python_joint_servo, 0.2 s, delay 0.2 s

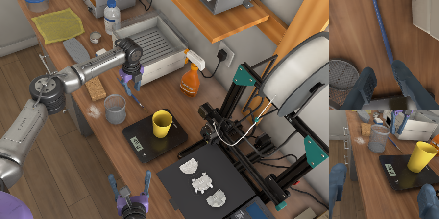R joints 62 12 -84 114 -161 44 -131, 398 182 157, 39 85 -34, 91 -42 0, 100. L joints 84 47 -85 40 92 -87 88, 606 526 78, 1 -9 -100, 100 9 0, 24. Torso joints 141. Camera 226 -116 1090, 36 41 -84, 83 -54 10
right.servo_j([1.087, 0.216, -1.459, 1.990, -2.811, 0.774, -2.286])
right.gripper.move(0.100)
left.servo_j([1.464, 0.817, -1.490, 0.699, 1.612, -1.520, 1.534])
left.gripper.move(0.024)
torso.move(0.141)

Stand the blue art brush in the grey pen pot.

left.servo_j([1.421, 0.770, -1.481, 0.674, 1.606, -1.477, 1.560])
left.gripper.move(0.020)
